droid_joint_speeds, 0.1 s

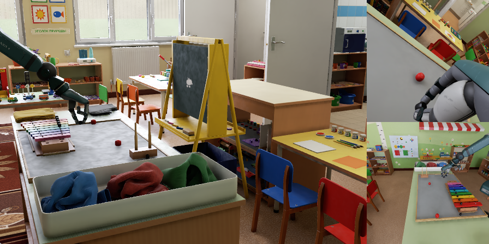R joints -51 18 110 15 -1, 406 444 130, 0 0 -100, 61 79 0, 2, tips 15 35 125, 16 59 126, 7 45 63. Torso joints 471. Base. Camera 1766 -511 534, -62 74 -25, 76 64 0

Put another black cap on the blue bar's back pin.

[-0.35, -0.32, 0.53, -0.21, 0.01, 1.00, 0.000, 0.000, 0.000, 0.000, 0.000, 0.000, 0.000, 0.000, 0.000, 0.000, 0.000, 0.000, 0.00]
